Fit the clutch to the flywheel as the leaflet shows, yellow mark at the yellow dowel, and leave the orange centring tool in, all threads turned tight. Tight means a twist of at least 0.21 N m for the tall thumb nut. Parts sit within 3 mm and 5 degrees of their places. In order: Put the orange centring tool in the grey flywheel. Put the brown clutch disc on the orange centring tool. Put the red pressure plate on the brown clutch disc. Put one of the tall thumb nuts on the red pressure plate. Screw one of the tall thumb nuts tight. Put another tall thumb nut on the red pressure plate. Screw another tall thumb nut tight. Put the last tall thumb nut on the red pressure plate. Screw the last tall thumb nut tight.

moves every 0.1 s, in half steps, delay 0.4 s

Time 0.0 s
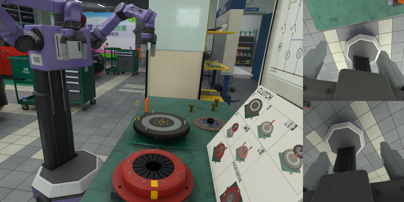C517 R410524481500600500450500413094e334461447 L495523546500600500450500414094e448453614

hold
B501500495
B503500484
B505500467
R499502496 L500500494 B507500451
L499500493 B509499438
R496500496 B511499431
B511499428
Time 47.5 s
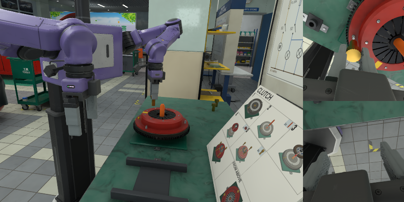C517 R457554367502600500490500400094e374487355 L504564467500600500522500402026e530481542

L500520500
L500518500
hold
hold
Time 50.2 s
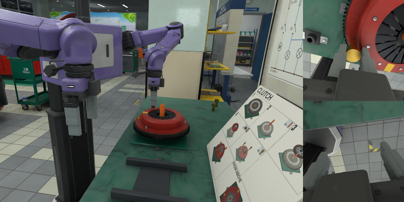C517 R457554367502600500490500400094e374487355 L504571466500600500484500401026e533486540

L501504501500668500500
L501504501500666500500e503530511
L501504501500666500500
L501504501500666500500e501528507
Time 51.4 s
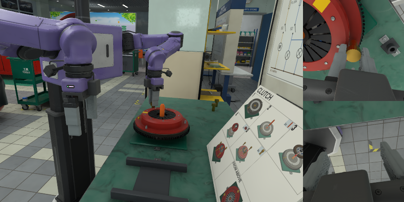C517 R457554367502600500490500400094e374487355 L504572466500600500466500594026e534498543

L503504500500666500500e501522504
L503504500500666500500
L503504500500666500500e499526507
L503504500500658500500
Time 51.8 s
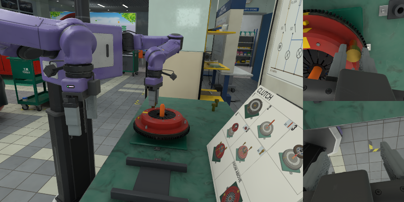C517 R457554367502600500490500400094e374487355 L504572466500600500551500586026e534501544

L503504500500618500500
L503504500500562500512
L503504500500482500500
L500502500500412500500e500496500
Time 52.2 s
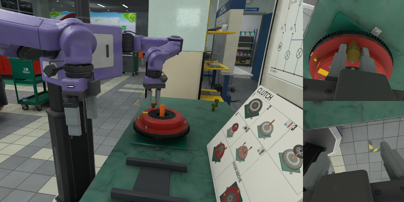C517 R457554367502600500490500400094e374488355 L504572467500600500599500515026e533504544

L500500500500366500500
L499500501500344500500
L500500500500336500500e501482499
L500500500500334500500
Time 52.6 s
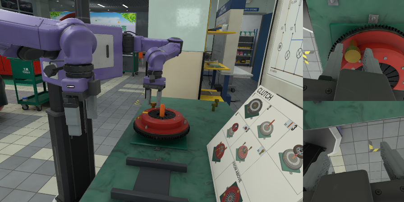C517 R457554367502600500490500400094e374488355 L505572467500600500596500470038e533506544

L500500500500332500500e500484494
L500500500500332500500
L500500500500332500500
L499500501500332500500e500480497
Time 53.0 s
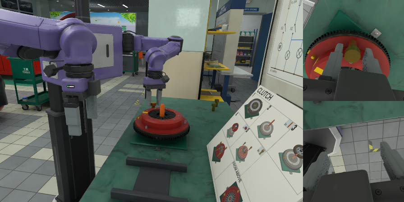C517 R457554367502600500490500400094e374487355 L505572467500600500590500544038e534503544

L500500500500332500500
L500500500500332500500e500482494
L500500500500332500500
L500500500501332501500e500480494
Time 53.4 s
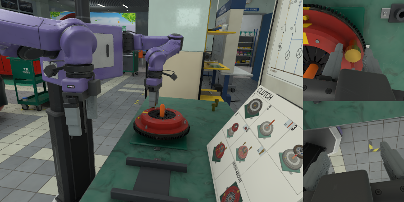C517 R457554367502600500490500400094e374487355 L505572466500600500522500598038e534500544

L500500500501334501500
L500500500500332500500e499480490
L500498500500332500500
L500500500500332500500e499478496
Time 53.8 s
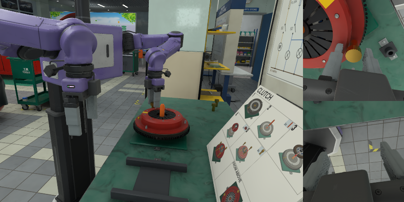C517 R457554367502600500490500400094e374487355 L505572466500600500437500578038e534497543

L499500501500332500500
L500500500500332500500e499476496
L500500500500332500500
L500500500500332500500e497476491
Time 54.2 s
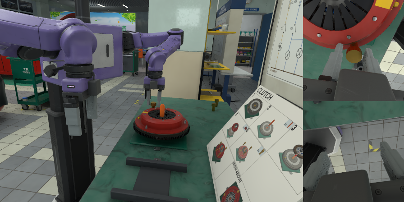C517 R457554367502600500490500400094e374487355 L505572466500600500400500500038e533493542

L500498500500334500500
L500498500500342500500e496474493
L500500500500382500500
L500500500500438500484
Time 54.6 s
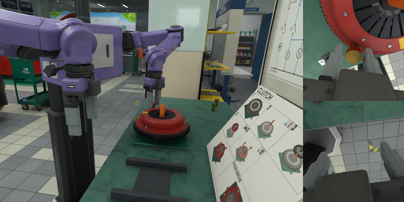C517 R457554367502600500490500400094e374487355 L504572467500600500438500422038e533489540

L500500500500520500500
L500500500500588500500e504516510
L500500500500636500500
L500500500500656500500e506532511
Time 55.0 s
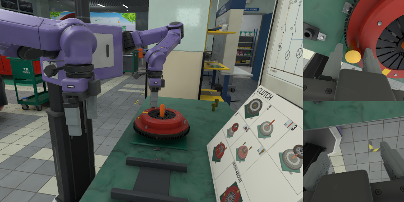C517 R457554367502600500490500400094e374487355 L505572466500600500516500401038e532485539

L500500500500664500494
L500500503500666500500e503532511
L500500503500668500500
L500500503500668500500e501530510
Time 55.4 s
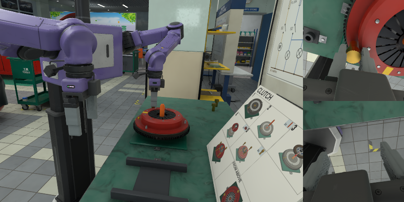C517 R457554367502600500490500400094e374487355 L505572466500600500491500400027e533486539

L500500503500668500500
L500500503500668500500e501528507
L503500503500668500500
L503500503500668500500e500524506
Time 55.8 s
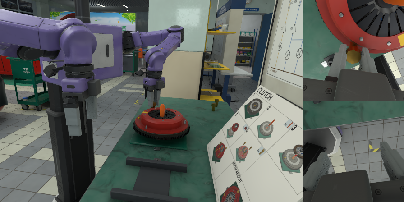C517 R457555367502600500490500400094e374487355 L504572466500600500417500444026e533491541

L503500503500668500500
L503500503500668500500e500526508
L503500503500668500500
L504500501500668500500e500526508
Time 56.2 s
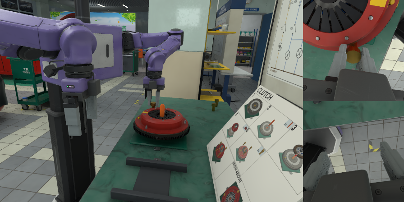C517 R457554367502600500490500400094e374487355 L504572466500600500405500530026e534495542

L504500501501668499500
L504500501500668500500e500522508
L504500501500668500500
L504500501500668500500e500522506
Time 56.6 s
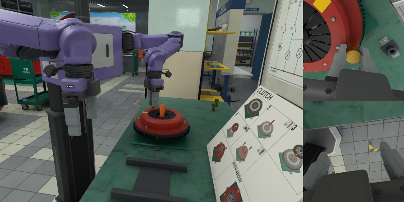C517 R457554367502600500490500400094e374487355 L504572466500600500464500593026e534498543

L503500500500668500500
L503500500499666499500
L503500500499666499500e497518503
L503500500499660499500
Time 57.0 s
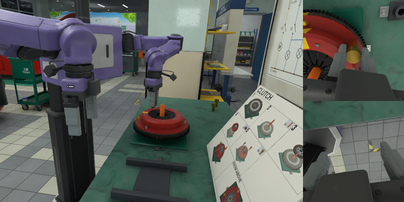C517 R457554367502600500490500400094e374488355 L504572467500600500550500586026e534501544

L503500500500618500500e499518504
L501500499500570500500
hold
hold
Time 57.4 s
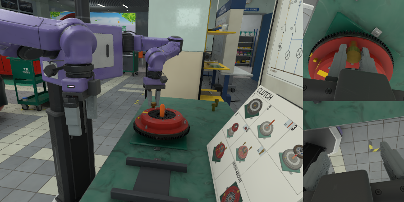C517 R457554367502600500490500400094e374487355 L504573467500600500599500515026e533504544

hold
hold
L501500499499450499512
L501500499499400499500e500490497
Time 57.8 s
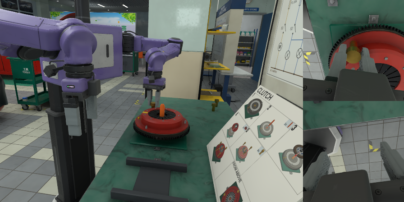C517 R457554367502600500490500400094e374487355 L504573467500600500594500465026e533506545

L501500499500358500500
L500500500500342500500
L499498501500336500500e501482499
L499500501500334500500
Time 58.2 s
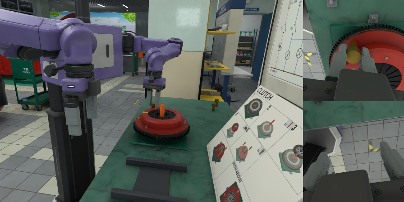C517 R457554367502600500490500400094e374487355 L504573467500600500595500467035e533506544

L499500501500332500500
L500500500500332500500e501482499
L500500500500332500500
L500500500500332500500
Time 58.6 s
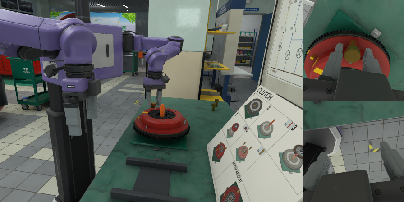C517 R457554367502600500490500400094e374487355 L505573466500600500590500544038e534503544

L500500500500332500500e500480494
L500498500500332500500
L500498500500332500500e500482497
L500498500500332500500
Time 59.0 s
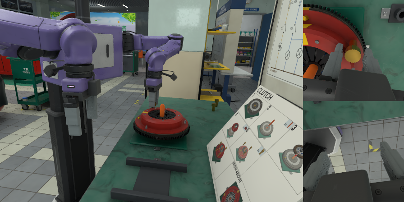C517 R457554367502600500490500400094e374487355 L504573467500600500533500594038e534500543

L500500500500332500500e500480497
L500500500500332500500
L500500500500332500500e499480493
L500500500500334500500
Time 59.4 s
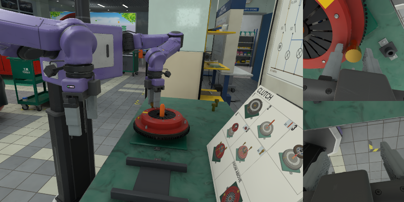C517 R457554367502600500490500400094e374487355 L505572467500600500437500578038e534497543

L500500500500334500500e499478493
L500500500500332500500
L500500500499332501500e497476497
L500500500499332501500
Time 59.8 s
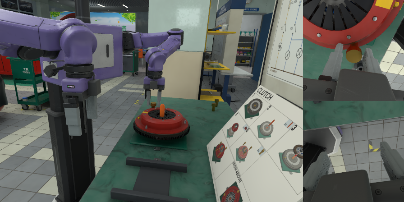C517 R457554367502600500490500400094e374487355 L505572466500600500400500500038e533493542

L500500500500332500500e497472494
L499500501500340500500
L500500500500382500500
L500498500500440500484
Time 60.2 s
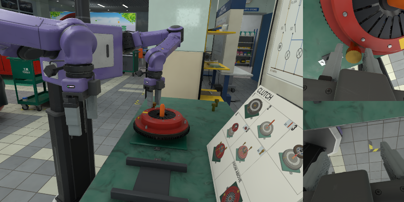C517 R457554367502600500490500400094e374487355 L505573466500600500438500422038e533489540

L500500500500520500500e501508504
L500500500500588500500
L500500500500634500500e506530511
L500500500500656500494
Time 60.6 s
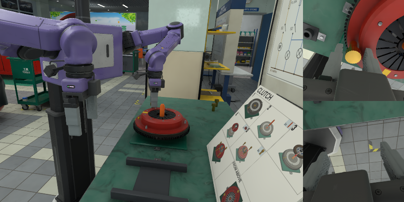C517 R457554367502600500490500400094e374487355 L505573467500600500517500401038e532485539

L500500500500664500500e506532514
L501500501500666500500
L500500503500668500500e503530514
L500500503500668500500
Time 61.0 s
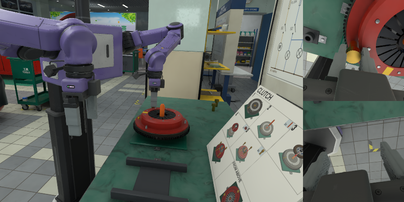C517 R457554367502600500490500400094e374487355 L504573466500600500491500400027e533487539

L500500503500668500500e501528507
L501500501500668500500
L503500503500668500500e501526510
L503500503500668500500
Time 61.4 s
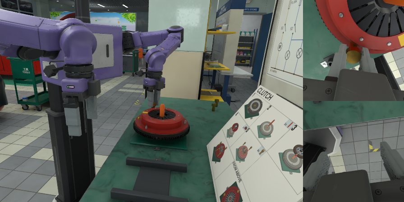C517 R457554367502600500490500400094e374487355 L504573466500600500417500444027e533491541

L503500503500668500500e500526506
L503500503500668500500
L503500503500668500500e500524506
L504500501500668500500
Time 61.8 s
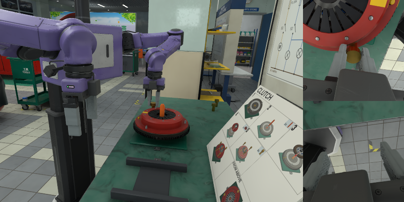C517 R457554367502600500490500400094e374487355 L504573466500600500404500530027e534495542

L504500501500668500500e500522506
L504500501500668500500
L504500501500668500500e500522508
L504500501500668500500
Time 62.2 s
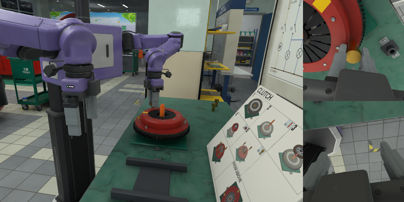C517 R457554367502600500490500400094e374487355 L504573466500600500464500593027e534498543

L503500500500668500500e498522510
L503500500500668500500
L503500500500668500500
L503500500500660500500e499522507
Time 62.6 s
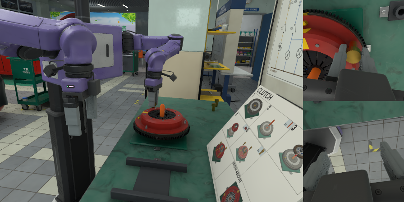C517 R457554367502600500490500400094e374487355 L504573467500600500550500587027e534501543

L503500500500618500500
L501500499500560500512
L501500499500480500500
L501500499500412500500
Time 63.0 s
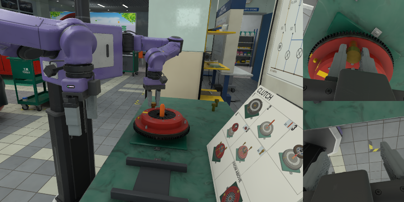C517 R457554367502600500490500400094e374487355 L504573467500600500599500515027e534504544

L500500500500366500500e501484499
L500500500500344500500
L500498500500336500500e501484501
L500498500500334500500
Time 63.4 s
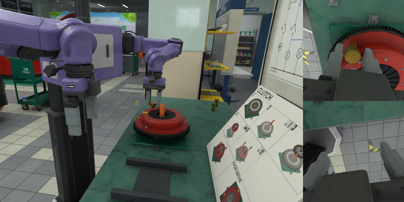C517 R457554367502600500490500400094e374487355 L505573467500600500596500470039e533506544

L500500500500332500500e500482494
L500500500500332500500
L500500500500332500500e500484497
L499498501500332500500
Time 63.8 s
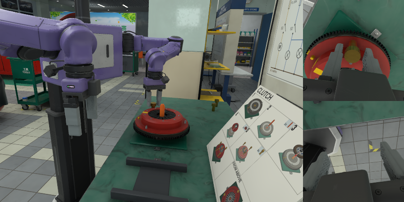C517 R457554367502600500490500400094e374487355 L505573467500600500590500543039e534504544

L499500501500332500500
L499500501500332500500e500480497
L500500500500332500500
L500500500500332500500e499482490
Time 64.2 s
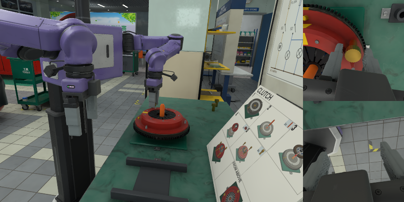C517 R457554367502600500490500400094e374488355 L505573466500600500522500598039e534500543

L500500500500332500500
L500500500500332500500e499480490
L500500500500334500500
L500500500501334501500e499478490
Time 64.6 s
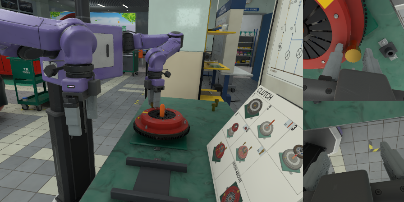C517 R457554367502600500490500400094e374487355 L504573467500600500437500578039e534497543

L500500500501332501500
L500498500500332500500e499476496
L500498500500332500500
L500500500500332500500e497476494
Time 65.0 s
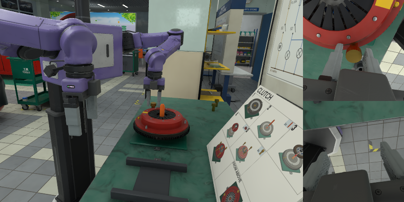C517 R457554367502600500490500400094e374487355 L504573467500600500400500500039e533494542

L500500500500332500500
L500500500500340500500e497476494
L500500500500382500500
hold
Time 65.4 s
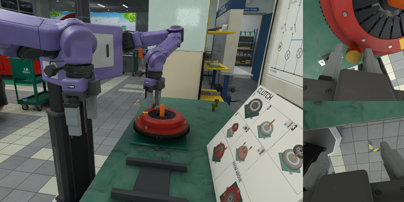C517 R457554367502600500490500400094e374487355 L505573467500600500438500422039e533490540

L500500500500470500500
hold
hold
hold
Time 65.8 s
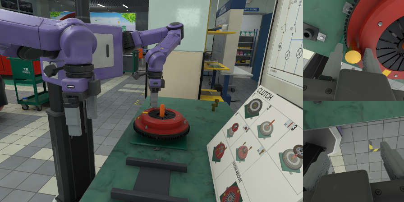C517 R457554367502600500490500400094e374487355 L505573466500600500509500400039e533486539

hold
L500500500500550500484
L499500501500600500500e503518506
L500500500500642500500
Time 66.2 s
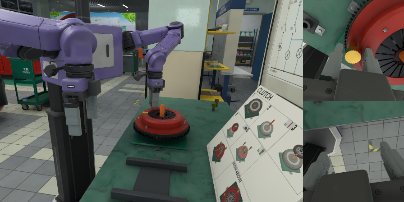C517 R457554367502600500490500400094e374487355 L505573466500600500530500404039e533485539

L500500500500660500500e506530514
L500500500500666500494
L501500501500668500500e504530516
L501500501500668500500
